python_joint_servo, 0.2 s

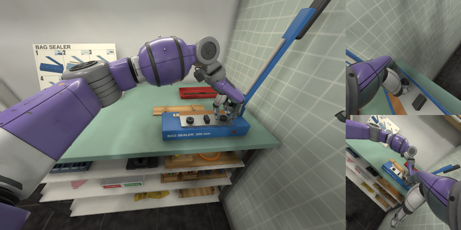R joints 64 145 13 132 -19 49 173, 338 -151 261, 0 -1 -100, 80 60 0, 96, tips 15 -12 123, 21 106 124, 4 106 125, -13 107 122. L joints 130 26 -81 80 109 -68 -31, 577 -16 83, 0 1 -100, -10 99 1, 10, tips 17 -29 124, 15 -65 125, 6 -43 66, -10 -42 58. Torso joints 241. Base. Head 22 37. Camera 215 33 335, 74 30 -61, 37 -93 0
right.servo_j([1.109, 2.534, 0.227, 2.298, -0.340, 0.849, 3.013])
right.gripper.move(0.096)
right.move_thumb(0.015, -0.012, 0.123)
right.move_index(0.021, 0.106, 0.124)
right.move_middle(0.004, 0.106, 0.125)
right.move_ring(-0.013, 0.107, 0.122)
left.servo_j([2.269, 0.448, -1.411, 1.396, 1.896, -1.195, -0.548])
left.gripper.move(0.010)
left.move_thumb(0.017, -0.029, 0.124)
left.move_index(0.015, -0.065, 0.125)
left.move_middle(0.006, -0.043, 0.066)
left.move_ring(-0.010, -0.042, 0.058)
torso.move(0.241)
base.move(0.000, 0.000, 0.000)
head.move(0.381, 0.651)

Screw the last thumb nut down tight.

right.servo_j([1.110, 2.534, 0.227, 2.298, -0.340, 0.850, 3.013])
left.servo_j([2.255, 0.428, -1.387, 1.353, 1.924, -1.236, -0.633])
left.move_thumb(0.016, -0.028, 0.124)
left.move_index(0.015, -0.066, 0.125)
left.move_middle(0.006, -0.043, 0.068)
left.move_ring(-0.010, -0.041, 0.060)
